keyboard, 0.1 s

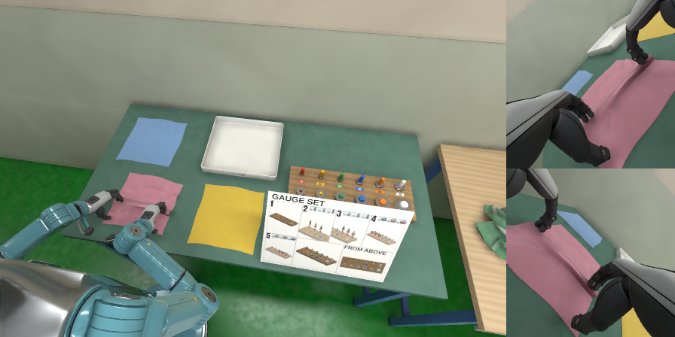R -376 963 356, 1 100 9, 15 -9 98, 60, tips 15 10 125, 21 84 125, 4 85 126. L -555 962 408, 4 100 8, -37 9 -92, 59, tips 15 -10 125, 21 -84 126, 4 -84 125. Base. Camera 1834, -2 86 52, 100 2 0

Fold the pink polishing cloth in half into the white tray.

R> d1 r1 w4 x6 thumb 0 3 0 middle 0 1 0 L> r1 w4 x1 thumb -1 -5 0 index 0 4 0 middle 0 3 0
